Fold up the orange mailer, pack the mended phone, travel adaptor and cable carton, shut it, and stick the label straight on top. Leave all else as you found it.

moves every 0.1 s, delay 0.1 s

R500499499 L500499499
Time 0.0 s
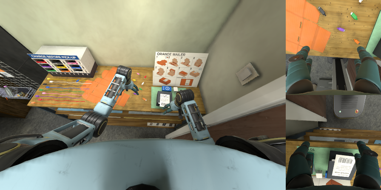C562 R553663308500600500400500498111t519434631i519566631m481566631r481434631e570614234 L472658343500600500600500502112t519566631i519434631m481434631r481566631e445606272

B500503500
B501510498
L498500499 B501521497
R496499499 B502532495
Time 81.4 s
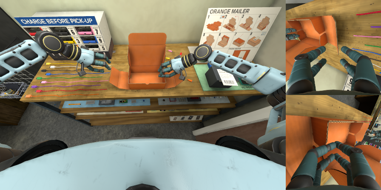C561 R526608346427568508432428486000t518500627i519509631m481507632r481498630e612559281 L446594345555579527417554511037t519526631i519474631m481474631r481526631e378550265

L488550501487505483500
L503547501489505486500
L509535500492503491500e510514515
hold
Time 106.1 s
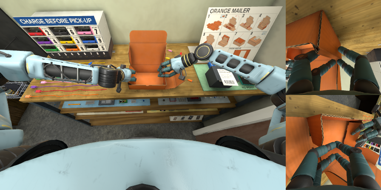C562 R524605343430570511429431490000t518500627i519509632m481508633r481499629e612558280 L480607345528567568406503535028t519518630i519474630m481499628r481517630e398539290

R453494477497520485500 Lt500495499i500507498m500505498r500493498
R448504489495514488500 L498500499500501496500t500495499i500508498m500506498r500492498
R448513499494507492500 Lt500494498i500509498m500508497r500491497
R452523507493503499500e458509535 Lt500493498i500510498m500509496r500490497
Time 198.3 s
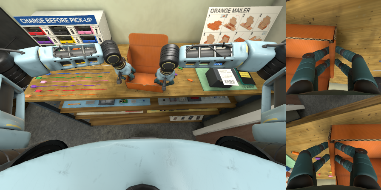C562 R529610334507597525402503517010t518483629i519510626m481510625r481483629e594542298 L478613345518595526402514516003t519510630i519491630m481489630r481509630e402547294

R506489495500492535500i500496499m500495499
R504492496500495525500i500494498m500494498
R503495498i500493497m500493497
Ri500492496m500492496
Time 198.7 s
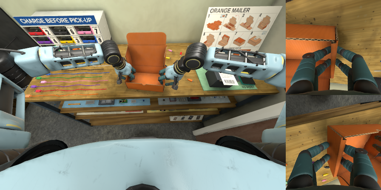C562 R529607332472593524406469510012t518483629i519512627m481512626r481483629e610546284 L478613345518595525402514517003t519510630i519491630m481490630r481509630e402547294

Ri500491496m500491495
Ri500491495m500490495
Ri500491495m500490495
R502503499500500499500i500490494m500489494
R502508501500501496500i500490494m500489494
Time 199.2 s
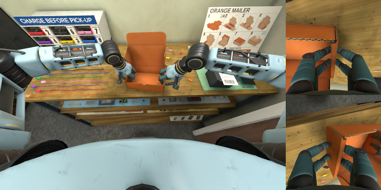C562 R529607332470592524406467509011t518483629i519510627m481511626r481483629e612547282 L478613345518595525402514517003t519510630i519491630m481490630r481509630e402547294

R502512502501501493500i500490494m500488494
R502514502501502491500t501501500i500490494m500489494r500501500
R501513501501502491500t501487501i500508500m500506500r500487501
Rt501483501i500516503m500514503r500483501
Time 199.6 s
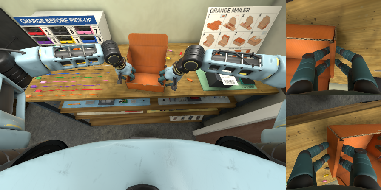C562 R529610333476594525404473510009t518483629i519508625m481508625r481482629e609547285 L478613345518595525402514517003t519509630i519490630m481489630r481508630e402547294

Rt500485501i500522505m500521505r500485502
Rt500494501i500518505m500520505r500493501 L498503500500499500500
Rm500513504
Ri500506502m500507502
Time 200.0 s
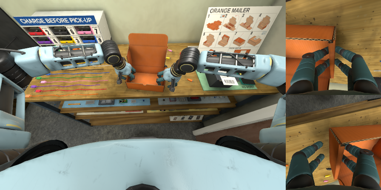C562 R530612334481595526403478511044t519466631i519527629m481526629r481467631e608547287 L478613345517595526402514516003t519509630i519490630m481489630r481509630e402547294

hold
hold
R500491499501499501500t500505500i500495500m500495500r500505500 L500501499501499501500
R501483499501499502500i500495500m500495500e504492495 L502500498502499502500
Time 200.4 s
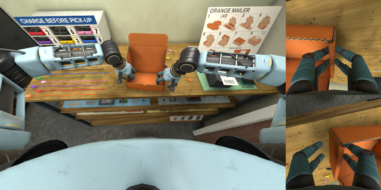C562 R530612334481595526403478511049t519467631i519532631m481532631r481467631e608547287 L478613345517595526402514516003t519509630i519490630m481489630r481508630e402547294

R501475499497496503500t500505500i500495500e504489495 L502499497502497503500
R502472500493494504500t500505500i500495500m500495500r500505500 L502499496502496503500
R503474502491491508500t500505500i500495500m500495500 L502499495502494503500
R503478504491490512500t500505500i500495500r500505500 L502500494502493503500
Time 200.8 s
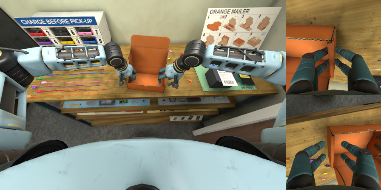C562 R530606333476595521404474508036t519473631i519526631m481526631r481473631e609546285 L478614344513595528401510513003t519509630i519490630m481489630r481509630e404547295

R503487507493491512500t500505500i500495500m500495500r500504500 L502500494502492502500
R502494508496492510500t500505500i500495500m500496500r500504500 L502500494502492501500
R501499509497492507500t500505500i500495500m500496500r500504500 L502500494501493500500
R500500508497493506500t500505500i500495500m500496500r500504500 L501500495501494500500
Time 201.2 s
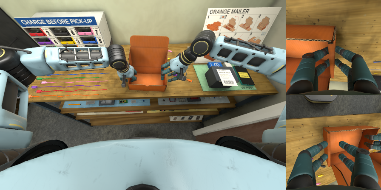C562 R531601335463592510407463500024t519480631i519520631m481521631r481478631e611546283 L479614342508595531400507504003t519509630i519490630m481489630r481509630e405547296

R499500507497494505500t500505500i500495500m500496500r500504500 L501500496500494500500
R498499505497496505500t500505500i500495500m500496500r500504500 L500501497
R498499503497497505500t500505500i500495500m500496500r500504500 L500502498500497500500
Rt500505500i500495500m500496500r500504500 L500503498
